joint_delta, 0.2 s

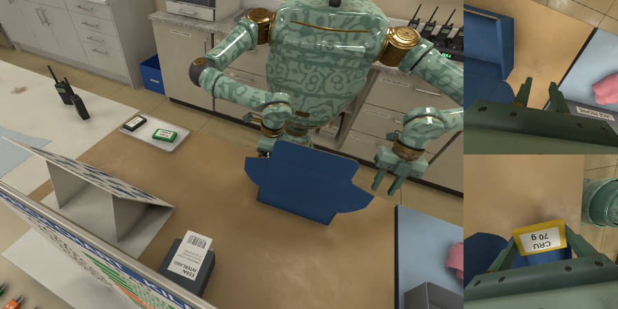R joints 81 27 -83 101 115 -114 23, 456 -97 132, -2 -2 -100, -100 5 2, 94. L joints 76 58 -74 115 98 -100 83, 485 264 158, 26 -2 -97, 7 100 -1, 35. Torso joints 334. Base. Camera 1026 -59 717, -67 -18 -72, -30 95 4

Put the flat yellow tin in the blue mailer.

R513387485412492508528491 L500501500500500501499501 B500500500
